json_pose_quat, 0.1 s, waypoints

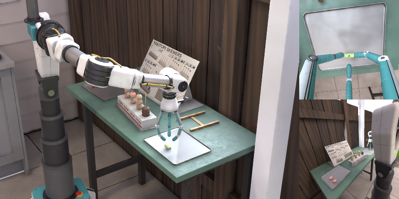R 425 -514 63, 0 -1 -100, -45 -89 1, 33, tips 0 -23 199, 20 11 200, -20 11 200. Base. Camera -357 -2137 1156, 35 82 -45, 92 -40 -1
{"arm": {"position": [0.425, -0.514, 0.063], "rotation": [0.003, 0.972, -0.233, -0.001], "gripper": 0.033, "thumb": [0.000, -0.023, 0.199], "index": [0.020, 0.011, 0.200], "middle": [-0.020, 0.011, 0.200]}, "base": [0.000, 0.000, 0.000]}

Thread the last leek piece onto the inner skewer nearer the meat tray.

{"arm": {"position": [0.424, -0.513, 0.025], "thumb": [0.000, -0.022, 0.199], "middle": [-0.020, 0.012, 0.200]}}
